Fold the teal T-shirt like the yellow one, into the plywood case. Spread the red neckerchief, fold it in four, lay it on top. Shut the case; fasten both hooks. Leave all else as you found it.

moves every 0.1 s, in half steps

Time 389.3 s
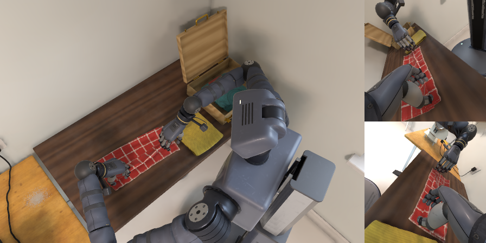C555 R499800433500600501420500439038t515520624i521573625m504573625r487574622l472576609e582746495 L445800391500600500423500436038t515480625i521427626m504427625r488426622l473424609e453760306

hold
hold
hold
R500510500 L500510500500502500500
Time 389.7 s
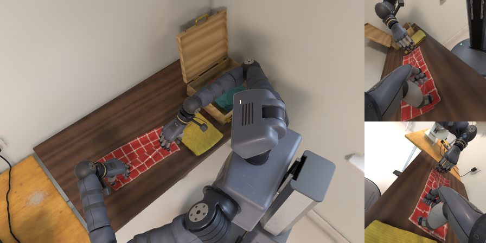C555 R499800433500600501420500440038t515520624i521573625m504573625r487574622l472576609e581745495 L445800391500600500423500437038t515480625i521427626m504427625r488426622l473424609e453760306

R498520499501502498500 L500520500
R497528498 L500528500500502500500
R494530498500502500500 L500530497500504500500
R494528498500504500500 L500528497
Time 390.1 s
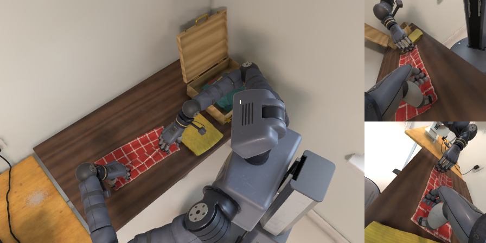C555 R498806432501600501419501441038t515520624i521573625m504573625r487574622l472576609e580748494 L445806390500600500421500438038t515480625i521427626m504427625r488426622l473424609e454762307

R497522498 L500524500499502502500
R498512499 L500514500
R500504500
hold
hold
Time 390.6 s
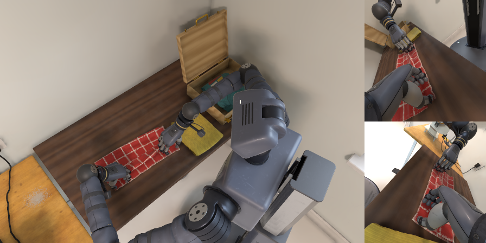C555 R498809432501600501419501442038t515520624i521573625m504573625r487574622l472576609e580749494 L445809390499600499421499439038t515480625i521427626m504427625r488426622l473424609e455763307

hold
R500504500 L500502500
R500508500 L500506500
R500508500
R500508500 L500504500
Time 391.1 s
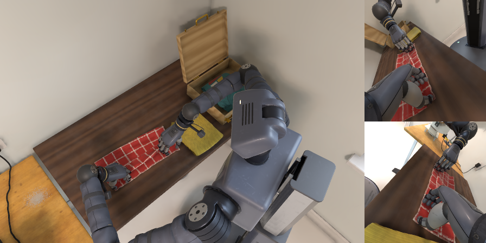C555 R498810432501600501419501442038t515520624i521573625m504573625r487574622l472576609e580750493 L445809390499600499421499439038t515480625i521427626m504427625r488426622l473424609e455763307

R500510500 L500504500
L500506500
R502510501 L500508500
Ri501501501 L500508500
R502508501m499502501 L500510500500500500500
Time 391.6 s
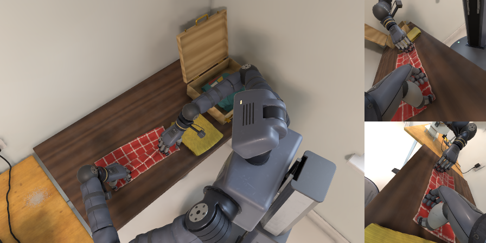C555 R498810432500600501419501442038t515520624i521573625m504573625r487574622l472576609e580750493 L445810390499600500421499439037t515480625i521428625m504427625r488426622l473424609e455764307

Li501499500
Rt501501500
hold
Li500498500
Rm500501501
Rt500505500i500496500m500496500r500496500l500497500 Lt500495500i500502501m500504501r500505500l500503500
Ri500495500m500495500r500495500l500496500 Li500503501m500504500r500506500l500504500
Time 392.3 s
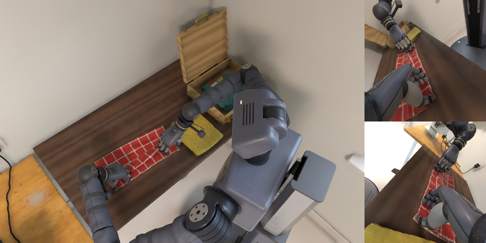C555 R498810432500600501419500442035t515522624i521572626m504572625r487572622l472574609e580750493 L445810390499600500421500439035t515478625i521428625m504429625r488428622l473426609e455764307

R502510501500500497500t500505500i500495500m500495500r500495500l500496500 Lt500494500i500504500m500505500r500506500l500504500
R502510501t500504500i500494500m500495500r500495500l500495500 Lt500495500i500506500m500505500r500506500l500504500
Rt500504500i500494500m500495500r500495500l500495500 Lt500495500m500505500r500506500l500505500
Rt500504500i500494500m500495500r500495500l500495500 Lt500495500i500505500m500505500r500506500l500505500
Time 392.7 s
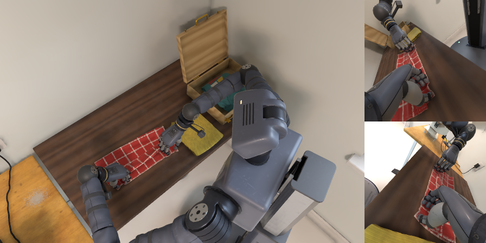C555 R498810432500600500419500442025t515527624i521568626m504565625r487566622l472568610e580750493 L445810390500600500421500439023t515472625i521433626m504435625r488436622l472431610e455764307

Rt500504500i500493500m500495500r500495500l500494500 Lt500495500i500506500m500505500r500506500l500505500
Rt500505500i500492499m500495500r500495500l500494500 Lt500495500i500506500m500505500r500506500l500506500
Ri500491499m500495500r500495500l500494500 Lt500495500i500506500m500505500r500506500l500506500
Rt500504500i500491499m500495500r500495500l500494500 Lt500494500m500505500r500506500l500506500
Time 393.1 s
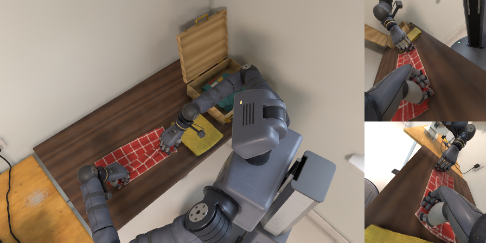C555 R498810432500600500419500442016t515531624i521564626m504559626r487560622l472561610e580750493 L445810391500600500421500439013t515467625i521437626m504441626r488443622l472438610e455764307

Rt500505500m500495500r500495500l500494500 Lt500495500i500501500m500505500r500506499l500506500
Rt500505500i500491499m500494500r500495500l500494500 Lt500494500m500505500r500506499l500506500
Rt500505500i500495499m500494500r500495500l501494500 Lt500494500m500506500r500506500l500506500
Rt500505500m500494500r500495500l501494500 Lt500494500m500506500l500506500
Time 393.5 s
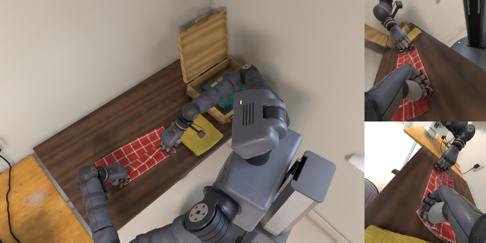C555 R497809432500600500419500442006t515537625i521561627m504553626r487554622l472554610e580750493 L445810391500600501421500439004t515460625i521437626m504447626r488450622l472446610e455764307

Rt500505500m500494500r500495500l501494500 L497512498t500493499i500501499m500506499r500504500l501506500
Rt500505500m500498499r500495500 Lt500494499m500506499
R504514505t500507500r500496500 Li500503499m500502499r500498500l501500499
Rt500507499 Lt501484493i499509498m500505497l500498499
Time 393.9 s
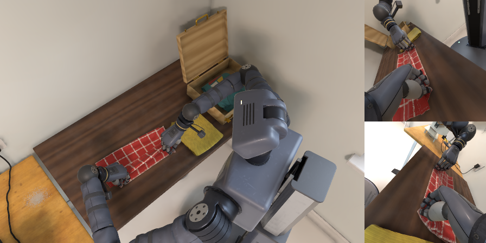C555 R498810432500600500419500442000t515541626i521558626m503553626r487548622l473549610e580750493 L445810391499600501421500439000t515458625i521439625m504448626r488452622l473450609e455764308

R502512504t500507499 Lt503470485i499516495m501509495
Rt501515494i500491497m501494498l500501500 L497510498t505463477i499520492m501513493
R500510503t503528486i499483494m501490496 Lt503469481
Rt505537477i498478490m501487493
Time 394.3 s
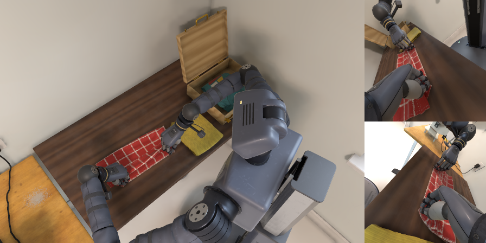C555 R498810432500600500419500441000t516545624i522557626m503553626r487547622l473550610e580750493 L445810391499600500421500439000t517449621i521442625m502449625r488450622l472448609e455764307

R502512504 L497510498
Rm502487493
Rt505530481
Ri493483492
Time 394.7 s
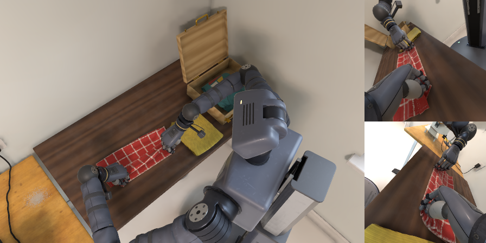C555 R498810432501600501419501442000t515567613i523545621m503544621r487547622l473550610e580750493 L445810391499600500421500439000t517448621i521441625m502449625r488450622l472448609e455764307

Rt504516489i496491495m503492496
R500506503t503505497i497495498m501498500
R502508501i497496498
Ri497494497m500499500
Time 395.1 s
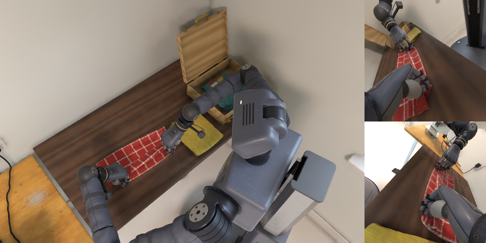C555 R498811432500600501419501442000t515571610i522545621m505542621r488547621l473550610e580751493 L445810391500600500421500439000t517448621i521441625m502450625r488450622l472448609e455764307

R500508503i498492496m500499499
R500510503 L497512498
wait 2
Rr501498499 L497510498
hold
Rr501498499
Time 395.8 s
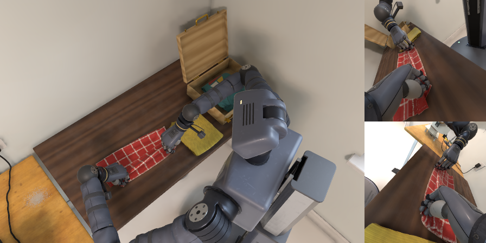C555 R498811432500600501419501441000t515572610i522544621m505541620r488545620l473550610e580751493 L445810391500600500421500439000t517448621i522441625m502450625r488450622l472448609e455764308

Ri498494497r500498499
hold
R502510501
hold
R502508501r500501501
hold
Ri497496498
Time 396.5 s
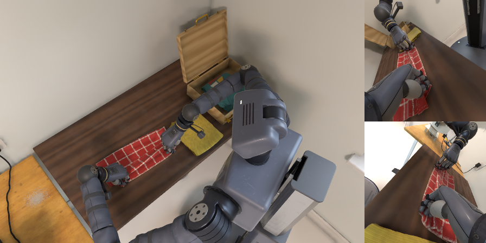C555 R498811432500600501419501442000t515572610i522543620m505541620r488543620l473550610e580751493 L445810391500600500421500439000t518448621i522441625m502450625r488450622l472448609e455764308

R502504501 L500506497
R502498501i498495497 L500502497
R502492501i500493496 L500496497
R500486500i500492496r500501500 L500490497
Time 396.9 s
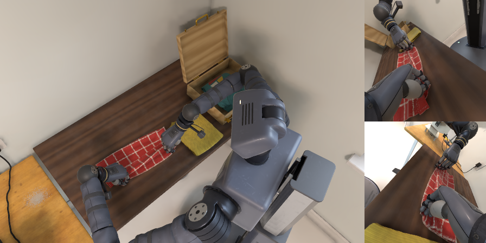C555 R498810432501600501419501442000t514572610i521544620m505542620r488544620l473550610e580750493 L445810390500600500421499439000t517446620i522440625m503454623r488450622l472448609e455764307

R501482498i499494497 L501484498m502507497
R501480498 L501484498r500501500
R501480498i499493497r500499499 L501484498
R501482498i497495498 L501484498m499507496
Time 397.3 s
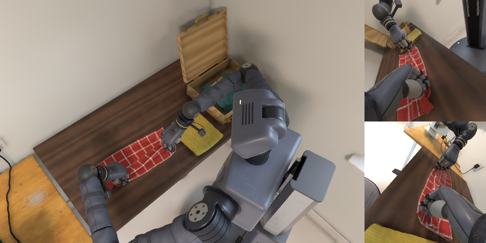C555 R498806432501600501419501442000t516572610i523543620m505542620r488544620l473550610e580749494 L445806390499600500421499439000t520446620i522439626m507454624r488451622l472448609e455762307

R501482498i497496498 L501484498
R501484498t502497503i499496498m500501501r500503501l500503499 L501486498
R500486500t502491507i501499499m499503502r500504501 L501488498
R500490500t501484511i501503501m499505503r499505501 L501490498
